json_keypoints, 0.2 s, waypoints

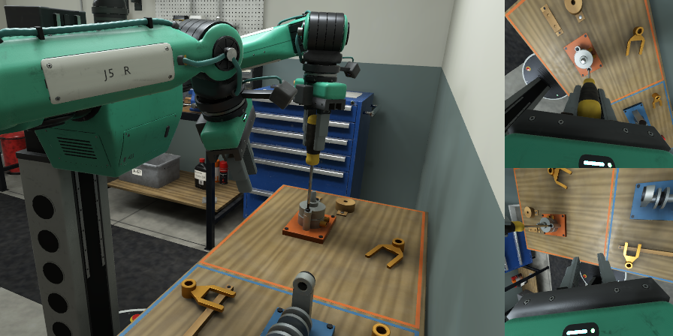R 453 -240 196, 16 39 -91, 10 -92 -38, 32. L 528 -29 208, -1 -2 -100, 67 -74 1, 29. Base. Camera 615 -777 398, -26 91 -32, 96 29 4
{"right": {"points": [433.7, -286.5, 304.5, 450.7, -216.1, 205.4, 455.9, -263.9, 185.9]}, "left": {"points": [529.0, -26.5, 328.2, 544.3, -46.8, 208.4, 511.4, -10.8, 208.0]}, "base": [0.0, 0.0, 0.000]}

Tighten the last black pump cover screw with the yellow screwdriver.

{"right": {"points": [433.9, -286.4, 304.2, 450.8, -216.0, 205.0, 456.1, -263.9, 185.5]}, "left": {"points": [529.4, -26.8, 326.3, 530.4, -37.6, 206.4, 526.6, -18.0, 206.2]}, "base": [0.0, 0.1, 0.000]}
